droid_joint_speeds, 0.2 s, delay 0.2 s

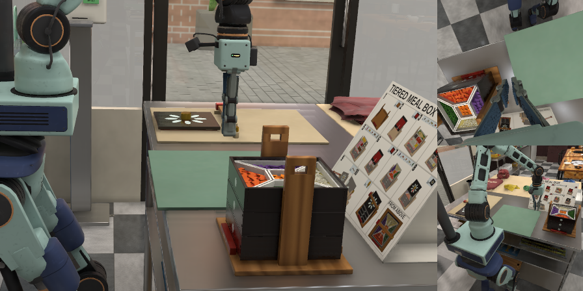R joints -15 31 -53 110 28 51 -52, 429 -222 190, 1 -7 -100, -1 100 -7, 11. Torso joints 378. Base. Camera 193 -1682 578, 14 95 -28, 99 -13 5

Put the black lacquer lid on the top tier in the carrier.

[-0.75, -0.12, 0.00, 0.30, -0.09, -0.19, 0.71, 0.61, -0.001, 0.000, 0.000, 0.00]
